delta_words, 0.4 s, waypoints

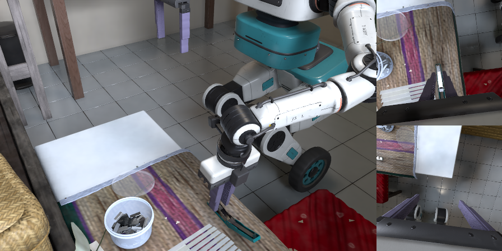R -50 395 990, 0 100 0, -55 0 84, 128. L 76 627 550, -9 99 13, 84 0 55, 22. Camera 662, 0 59 81, 100 0 0

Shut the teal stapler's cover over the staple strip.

R right 0 L right 15 up 30 near 22 tipaway 0 open 14
